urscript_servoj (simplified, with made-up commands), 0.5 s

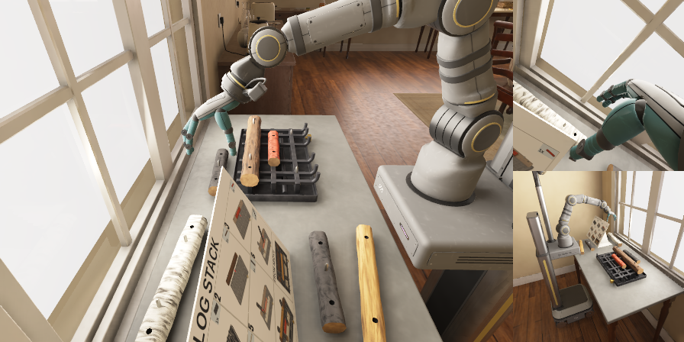R joints -17 20 -14 89 12 34 5, 591 81 1084, 1 18 -98, 100 -7 0, 75, tips 13 -4 105, 18 83 105, 4 83 105. Torso joints 575. Base. Camera 488 584 1373, 2 -83 -56, -100 -2 -1
servoj([-0.2943, 0.3452, -0.2412, 1.5519, 0.2177, 0.5941, 0.0849])
rq_move(19)
set_thumb([0.013, -0.004, 0.105])
set_index([0.018, 0.083, 0.105])
set_middle([0.004, 0.083, 0.105])
set_torso([0.575])
set_base([0.000, 0.000, 0.0000])

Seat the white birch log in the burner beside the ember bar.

servoj([0.0370, 0.4712, -0.1086, 1.6454, 0.6342, 0.4477, -0.4437])
set_base([0.000, 0.000, -0.0001])
